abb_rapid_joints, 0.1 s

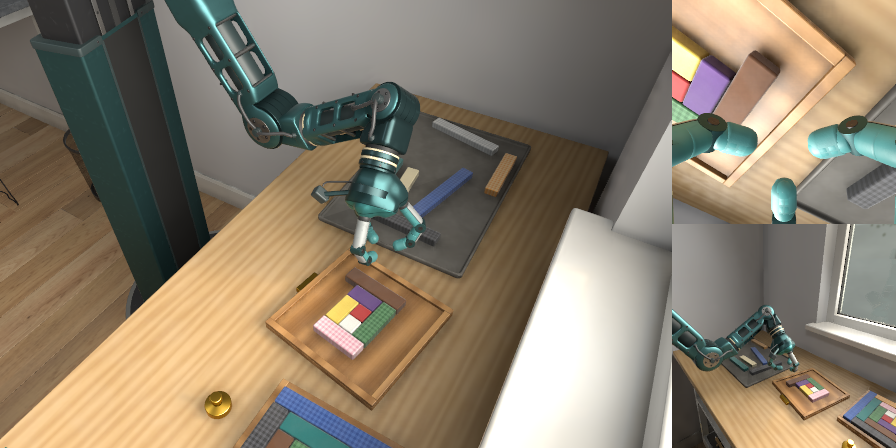R joints 13 27 94 -48 -104 -102, 520 -196 818, 18 -15 -97, 27 96 -10, 39, tips 0 -29 136, 23 14 135, -24 14 135. Torso joints 587. Base. Camera 635 -785 1473, -23 67 -70, 95 32 0
MoveAbsJ [12.7,26.7,93.9,-47.9,-104.0,-102.1], vmax, fine, tool0;
g_MoveTo 39.2;
Set_thumb [0.0,-29.2,136.3];
Set_index [23.5,13.6,135.2];
Set_middle [-23.7,13.7,135.3];
Set_torso [586.8];
Set_base [0.0,0.0,0.0];

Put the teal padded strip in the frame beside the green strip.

MoveAbsJ [7.1,19.5,107.6,-46.0,-104.0,-104.5], vmax, fine, tool0;
g_MoveTo 43.5;
Set_thumb [0.0,-30.1,137.1];
Set_index [25.7,14.7,136.0];
Set_middle [-26.4,15.5,136.1];
